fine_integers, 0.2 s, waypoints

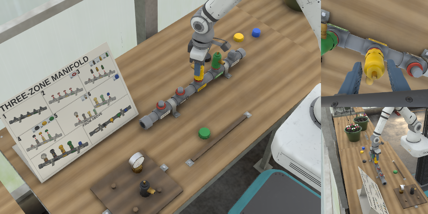R 540 80 126, -1 0 -100, -34 94 0, 41. Base. Camera -48 947 1228, 41 -46 -79, -75 -67 0
54033,7951,12631,5424,-30884,49,4070,0,0,0

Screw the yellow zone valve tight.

54048,7949,13710,10047,-29660,-53,4070,-24,0,0
